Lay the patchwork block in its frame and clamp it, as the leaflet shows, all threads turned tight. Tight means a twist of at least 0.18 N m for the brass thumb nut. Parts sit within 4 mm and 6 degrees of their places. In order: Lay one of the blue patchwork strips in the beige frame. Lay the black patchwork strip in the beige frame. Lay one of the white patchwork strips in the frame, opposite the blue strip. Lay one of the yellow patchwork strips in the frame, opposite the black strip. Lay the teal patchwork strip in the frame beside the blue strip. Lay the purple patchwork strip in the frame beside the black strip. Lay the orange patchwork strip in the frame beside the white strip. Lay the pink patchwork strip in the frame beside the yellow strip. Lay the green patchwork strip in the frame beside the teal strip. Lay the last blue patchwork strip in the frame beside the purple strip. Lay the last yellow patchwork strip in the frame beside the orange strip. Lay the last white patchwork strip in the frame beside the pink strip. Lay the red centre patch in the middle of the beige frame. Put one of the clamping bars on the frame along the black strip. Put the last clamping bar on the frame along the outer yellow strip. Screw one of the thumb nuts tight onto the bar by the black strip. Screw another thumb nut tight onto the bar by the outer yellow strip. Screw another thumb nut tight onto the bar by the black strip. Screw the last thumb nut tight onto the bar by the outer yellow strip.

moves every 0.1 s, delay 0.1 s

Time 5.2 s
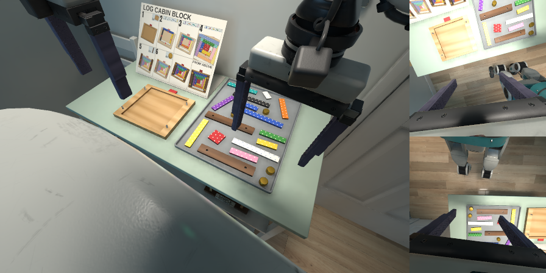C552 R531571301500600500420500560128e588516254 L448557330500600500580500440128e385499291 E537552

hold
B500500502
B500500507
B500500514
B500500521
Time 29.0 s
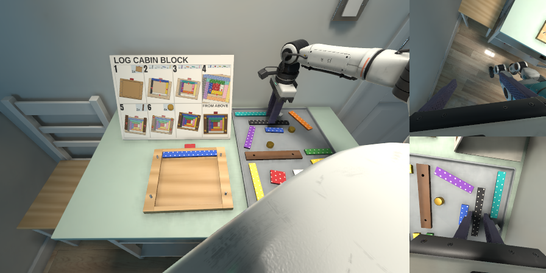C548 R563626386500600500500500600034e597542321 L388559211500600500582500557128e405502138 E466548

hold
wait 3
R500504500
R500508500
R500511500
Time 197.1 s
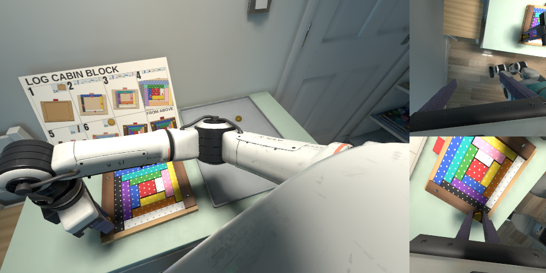C548 R439627285500600500569500427034e507575311 L392562213500600500582500557128e409506141 E466548

R500500500
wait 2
R500500500500477500500
R500500500500454500500
R500499500500445500500
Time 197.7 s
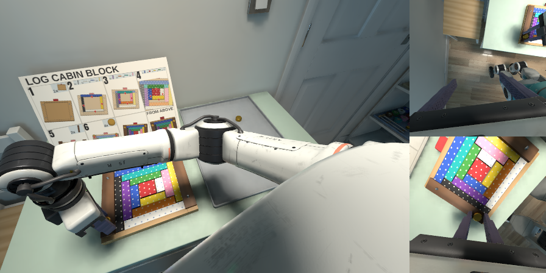C548 R439627285500600500578500438034e507575312 L392562213500600500582500557128e409506141 E466548

R500500499500444499500
R500500500500445500500
R500500500500445500500
R500500501500445500500
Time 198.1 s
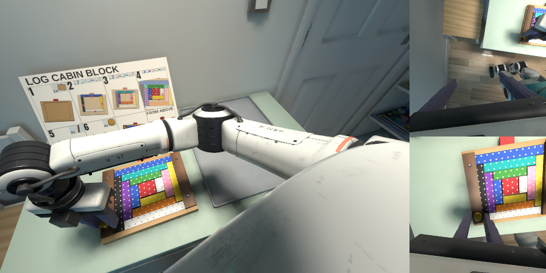C548 R439627285500600500599500516034e507569315 L392562213500600500582500557128e409506141 E466548

R499499500500445500500
R500499500500445500500e500493503
R500500500500445500500
R500500500500444500500
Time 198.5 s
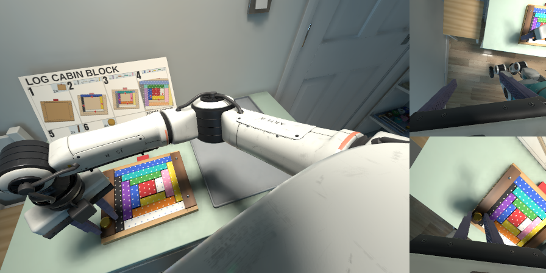C548 R439626285500600500555500583034e507564317 L392562213500600500582500557128e409506141 E466548

R500500500500444500500
R500500500500445499500
R500500500500445499500
R500500499499445500500
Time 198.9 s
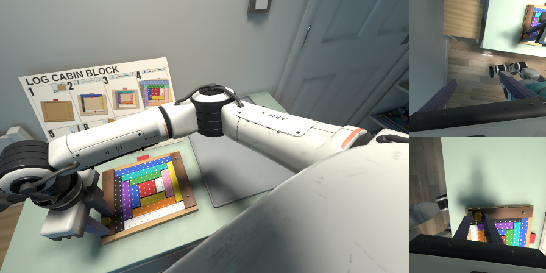C548 R439627285500600501475499597034e506560318 L392562213500600500582500557128e409506141 E466548

R500500500499445500500
R500500500500445500500
R500500500500445500500
R500500500500444500500
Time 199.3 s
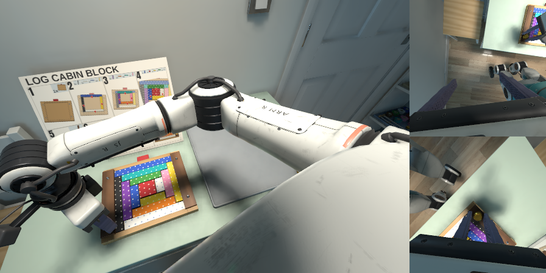C548 R439627285500600500412500547034e506557319 L392562213500600500582500557128e409506141 E466548

R500500501500444500500e499498500
R500500500500445500500
R500500499500445500500
R500499500500445500500
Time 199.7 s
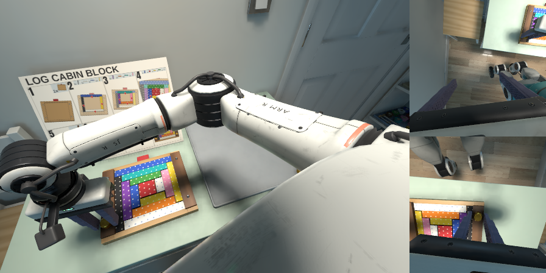C548 R439627285500600500406500466034e506555319 L392562213500600500582500557128e409506141 E466548

R500500500500445500500
R500500500500445500500
R500500500500448500500
R500500500501468500500
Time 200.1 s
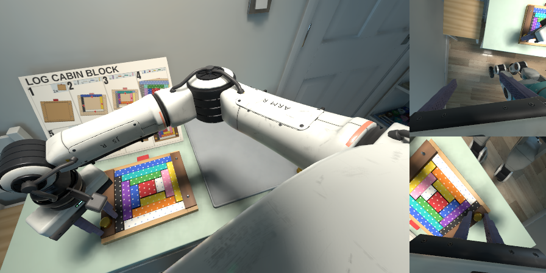C548 R439627285500600500462500407034e505552320 L392562213500600500582500557128e409506141 E466548

R500500500501489500500
R500500500500498500500
R500500500500500500465
hold
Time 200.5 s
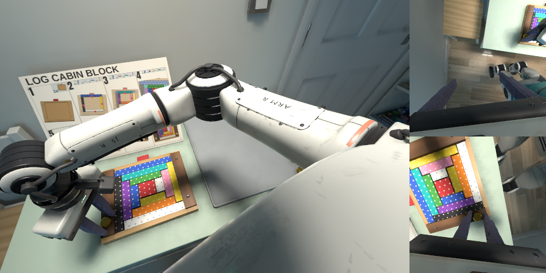C548 R439627285500600500490500400034e505551320 L392562213500600500582500557128e409506141 E466548

hold
hold
R500500500500504500500
R500500500500523500500
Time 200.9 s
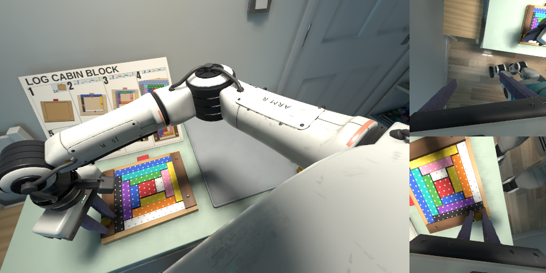C548 R439627285500600500490500400025e505551320 L392562213500600500582500557128e409506141 E466548

R500500500500544500500
R500500500500553500500
R500500500499555500500
R500500500500556500500
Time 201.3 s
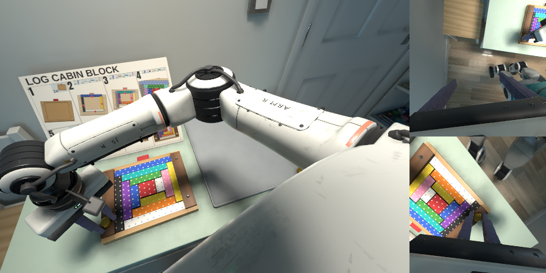C548 R439627285500600500440500420025e505552319 L392562213500600500582500557128e409506141 E466548

R500500501500556500500e501508499
R500500501500555500500
R500500501500555500500
R500500501500555500500
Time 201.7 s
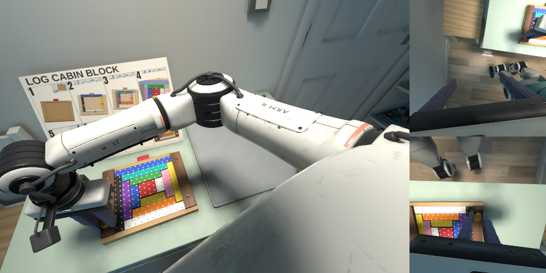C548 R439627285500600500400500491025e505555319 L392562213500600500582500557128e409506141 E466548

R501500501500556500500
R501500501500556500500
R501500501500555500500
R501500501500555500500e501510498
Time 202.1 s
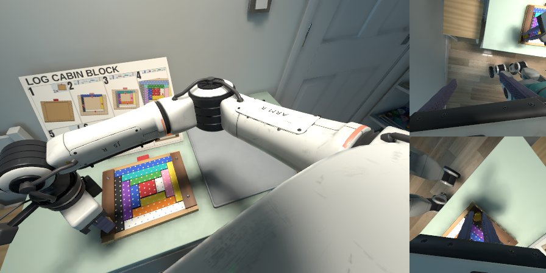C548 R439627285500600500426500568025e506558319 L392562213500600500582500557128e409506141 E466548

R501500500500556500500
R501500500500556500500
R501500500500555500500
R501500500500555500500
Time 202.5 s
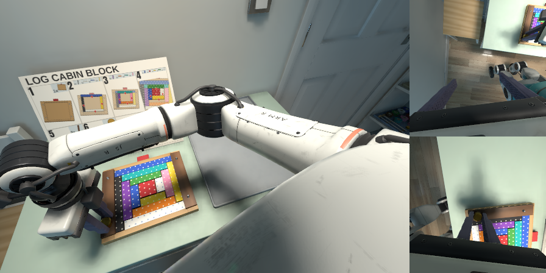C548 R439627285500600500501500600025e506562318 L392562213500600500582500557128e409506141 E466548

R501500500500555500500
R501500500500555500500
R501500500500555500500
R501500499500555500500e500513494
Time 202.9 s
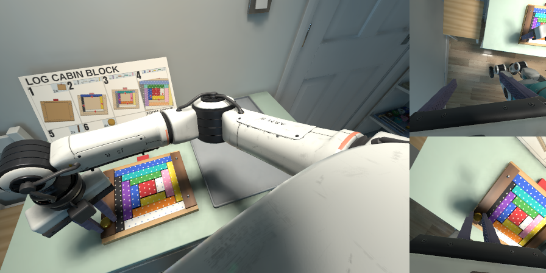C548 R439627285500600500574500567025e507565317 L392562213500600500582500557128e409506141 E466548

R500500499500556500500
R500500499500556500500
R500500499500555500500
R500500499500555500500
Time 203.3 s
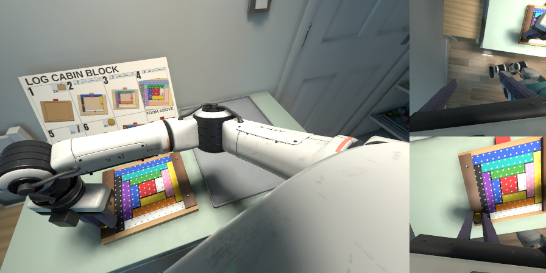C548 R439627285500600500599500489025e507570314 L392562213500600500582500557128e409506141 E466548

R500500499500551500510
R500500499500532500509
hold
R499500500500502500500
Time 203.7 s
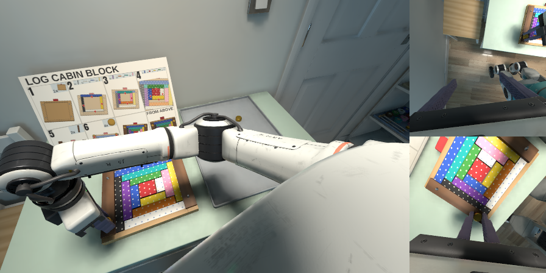C548 R439627285500600500570500429025e507574312 L392562213500600500582500557128e409506141 E466548

hold
R500500500
hold
hold
hold
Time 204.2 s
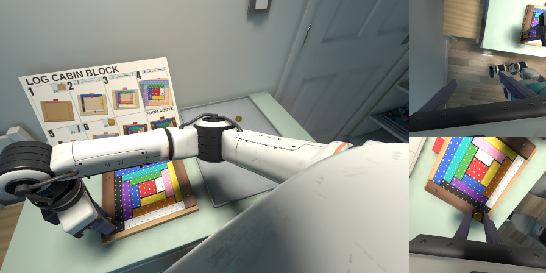C548 R439627285500600500569500428034e507574312 L392562213500600500582500557128e409506141 E466548

R500500501500477500500
R500500501500453500500
R500500500499445500500
R500500500499445500500
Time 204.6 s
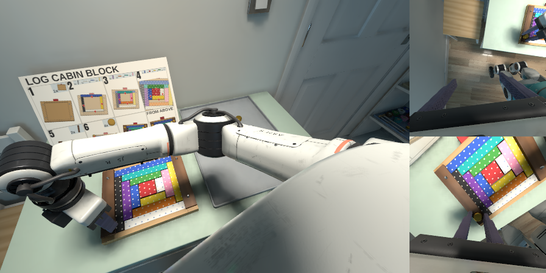C548 R439627285500600500593500465034e507572313 L392562213500600500582500557128e409506141 E466548

R500500500500445500500e501492505
R500500500500445500500
R500500500500445500500
R500500500500445500500
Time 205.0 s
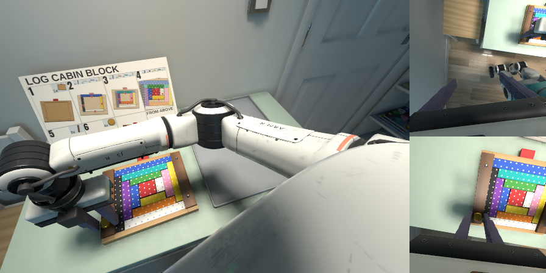C548 R439627285500600500589500545034e507567316 L392562213500600500582500557128e409506141 E466548

R500500500500444500500
R499499500499444500500
R500499500500445500500
R500500500500445500500
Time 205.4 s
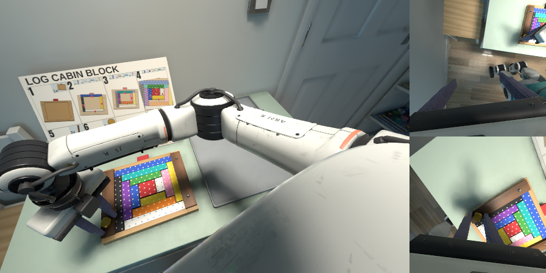C548 R439627285500600500526500596034e506563317 L392562213500600500582500557128e409506141 E466548

R500500500500445500500
R500500500499445500500
R500500500500445500500
R500500500500445500500e500496501
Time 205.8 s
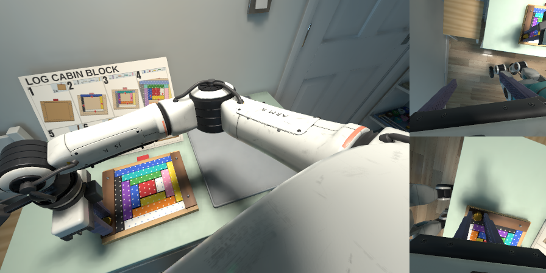C548 R439627285500600500447500584034e506559319 L392562213500600500582500557128e409506141 E466548

R500500500500444500500
R500500500500445500500
R500500500500445500500
R500500500500445499500
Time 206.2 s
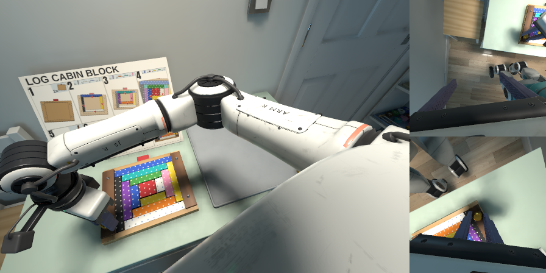C548 R439627285500600500400500507034e506555319 L392562213500600500582500557128e409506141 E466548

R500500500500445500500
R500500499500444500500
R500500500500444500500
R500499500500445500500
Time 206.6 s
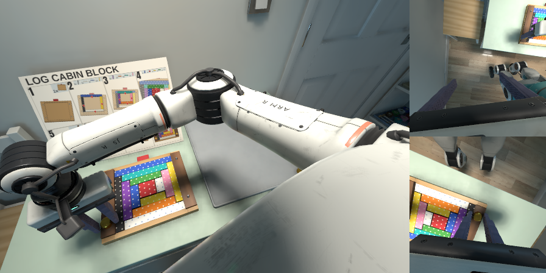C548 R439627285500600500421500438034e505553320 L392562213500600500582500557128e409506141 E466548

R500500500500445500500
R500500500500449500500
R500500500500468500500
R500500500501488500500
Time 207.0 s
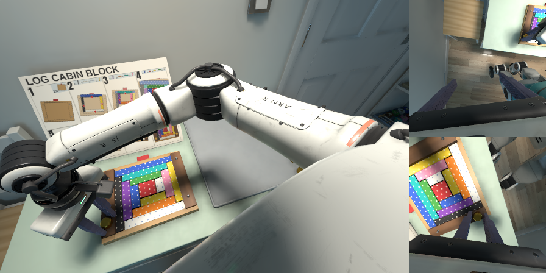C548 R439627285500600500486500401034e505551320 L392562213500600500582500557128e409506141 E466548

hold
R500500500500500500466
hold
hold
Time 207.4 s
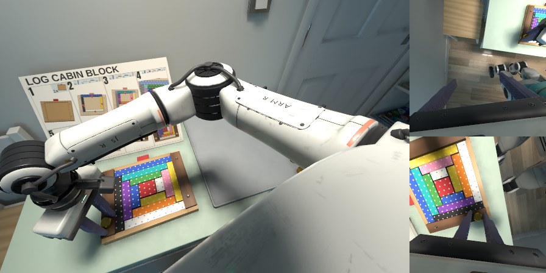C548 R439627285500600500491500400034e505551320 L392562213500600500582500557128e409506141 E466548

hold
hold
hold
R500500500500504500500
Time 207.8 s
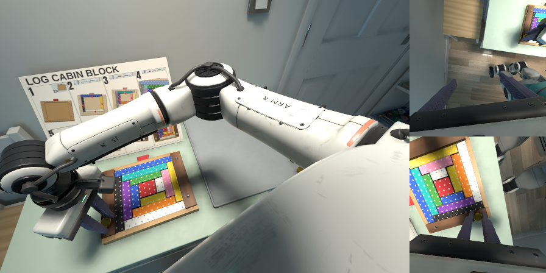C548 R439627285500600500490500400025e505551320 L392562213500600500582500557128e409506141 E466548

R500500500500524500500
R500500500500544500500e500507499
R500500500500553500500
R500500500500555500500
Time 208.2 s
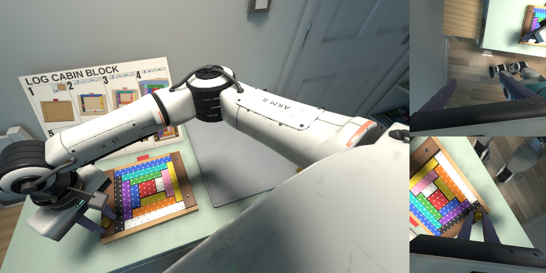C548 R439627285500600500449500414025e505552320 L392562213500600500582500557128e409506141 E466548

R500500500500555500500
R500500500500555500500
R500500500500556500500
R500500500500556500500
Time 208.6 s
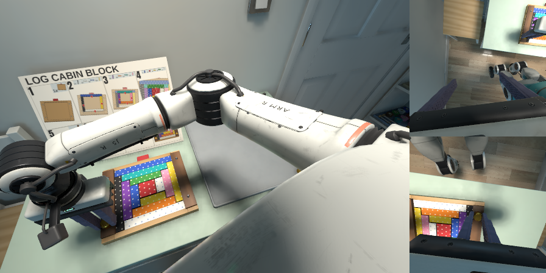C548 R439627285500600500402500480025e505554319 L392561213500600500582500557128e409505141 E466548

R500500500500555500500
R500500500500555500500
R500500500500555501500e502510499
R500500500500556501500
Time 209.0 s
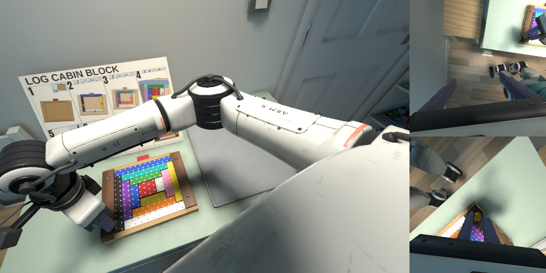C548 R439627285500600500420500559025e506556319 L392561213500600500582500557128e409505141 E466548

R500500500500556501500
R500500500500555500500
R500500500500555500500
R500500500500555500500
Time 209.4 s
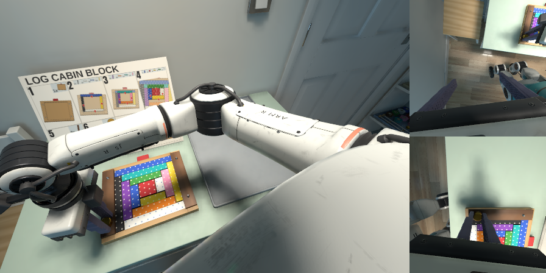C548 R439627285500600500490500600025e506560318 L392561213500600500582500557128e409505141 E466548

R500500500500555500500
R500500500500556500500
R500500500500556500500e502512496
R500500500500555500500
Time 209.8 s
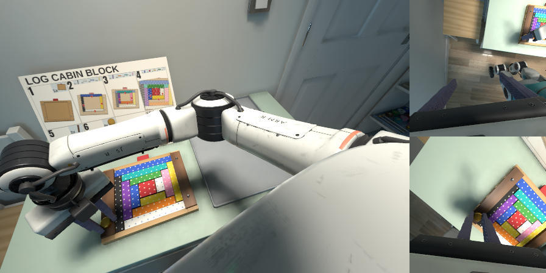C548 R439627285500600500575500567025e507565317 L392561213500600500582500557128e409505141 E466548

R500500500500555500500
R500500500500555500500
R500500500500555500500
R500500500500556500500
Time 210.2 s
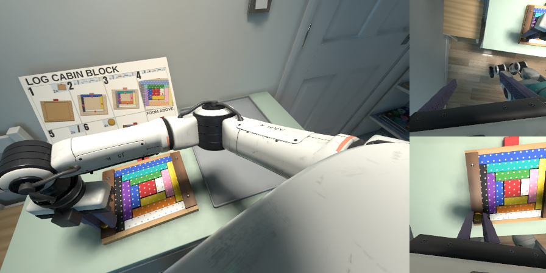C548 R439627285500600500600500501025e507569315 L392562213500600500582500557128e409506141 E466548

R500500500500556500500
R500500500500551500510
R500500500500532500509
hold
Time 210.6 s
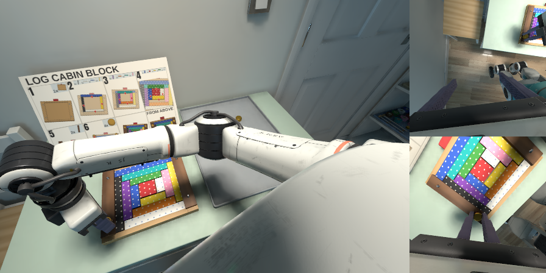C548 R439627285500600500572500431025e507573313 L392562213500600500582500557128e409506141 E466548

R500500500500502500500
hold
hold
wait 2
R500500500500477500500e500498501
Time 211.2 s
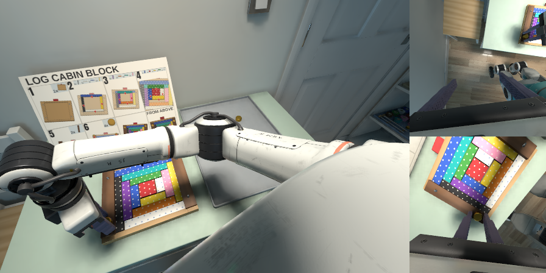C548 R439627285500600500569500427034e507574312 L392562213500600500582500557128e409506141 E466548

R500500500500453500500
R500500500500445500500
R500500501500445500500
R500500501500445500500
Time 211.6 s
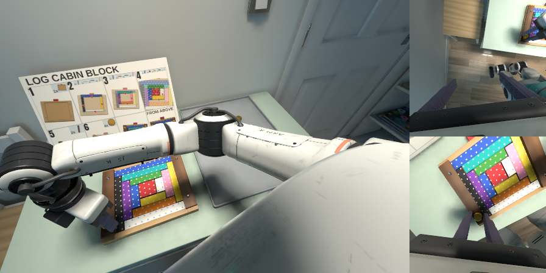C548 R439627285500600500597500474034e507571314 L392562213500600500582500557128e409506141 E466548

R500500500500445500500
R500500500500445500500
R500500500500445500500
R500500500500445500500
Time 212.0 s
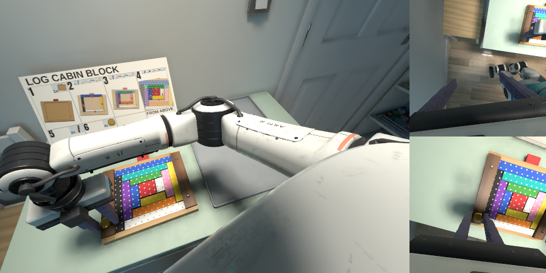C548 R439627285500600500584500554034e507566316 L392562213500600500582500557128e409506141 E466548

R500500500500444500500
R500499500499444500500
R500499500499445500500
R500500500500445500500e499496501
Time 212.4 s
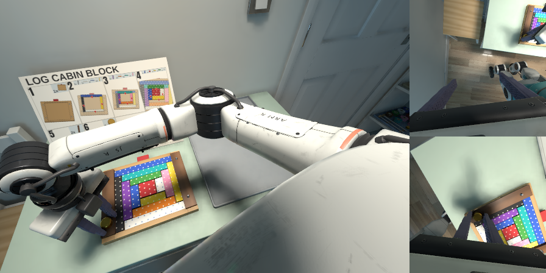C548 R439627285500600500516500599034e506561318 L392562213500600500582500557128e409506141 E466548

R500500500500445500500
R500500499500445500500
R500500500500445500500
R500500500500444500500
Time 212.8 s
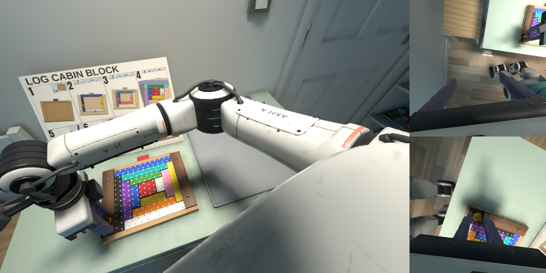C548 R439627285500600500438500579034e506558319 L392562213500600500582500557128e409506141 E466548

R500500500500445500500
R500500500500445500500
R500500500500445500500
R500500500500445499500
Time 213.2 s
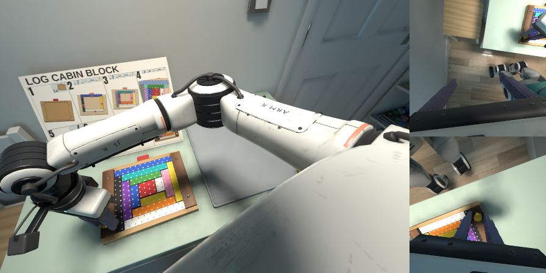C548 R439627285500600500400500507034e506555319 L392562213500600500582500557128e409506141 E466548

R500500500500444499500
R500499500500444500500
R500500500500445500500
R500500500500445500500
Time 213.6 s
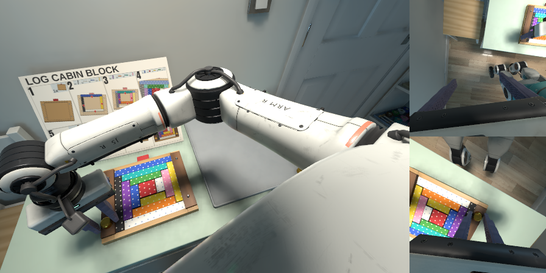C548 R439627285500600500428500430034e505552320 L392562213500600500582500557128e409505141 E466548

R500500500500449500500
R500500500500468500500
R500500500500488500500
hold
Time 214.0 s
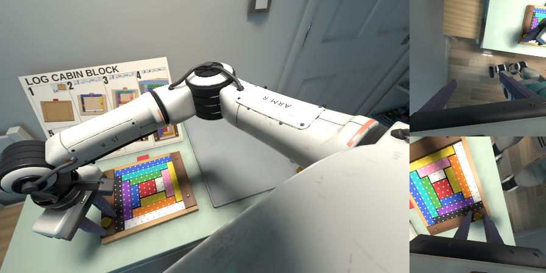C548 R439627285500600500488500401034e505551320 L392562213500600500582500557128e409506141 E466548

R500500500500500500466
hold
hold
hold
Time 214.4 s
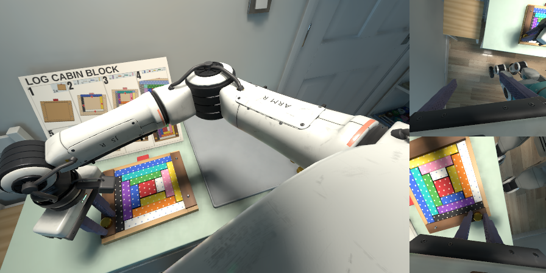C548 R439627285500600500491500400025e505551320 L392562213500600500582500557128e409506141 E466548

R500500500500504500500
R500500500500524500500
R500500500500544500500e500507499
R500500500500553500500
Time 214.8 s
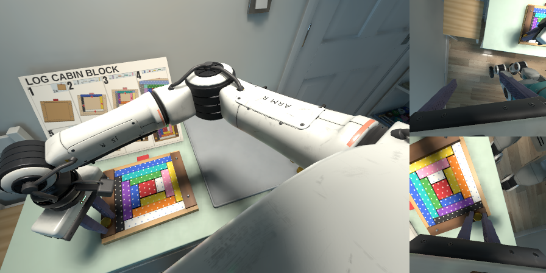C548 R439627285500600500476500403025e505551320 L392562213500600500582500557128e409506141 E466548

R500500500500555500500
R500500500500556500500
R500500500500556500500
R500500500500555500500
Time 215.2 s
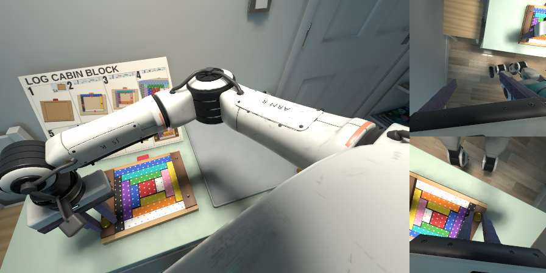C548 R439627285500600500413500451025e505553319 L392561213500600500582500557128e409505141 E466548

R500500500500555500500
R500500500500555500500
R500500500500555500500
R500500500500556500500e503510499
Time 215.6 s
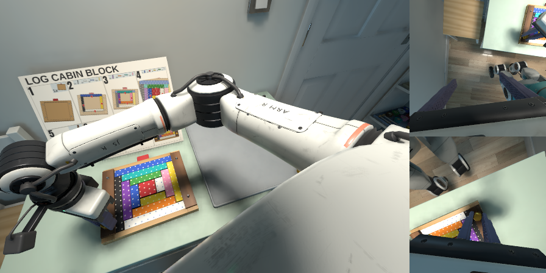C548 R439627285500600500405500532025e505555319 L392561213500600500582500557128e409505141 E466548

R500500500500556500500
R500500500500555500500
R500500500500555501500
R500500500500555501500
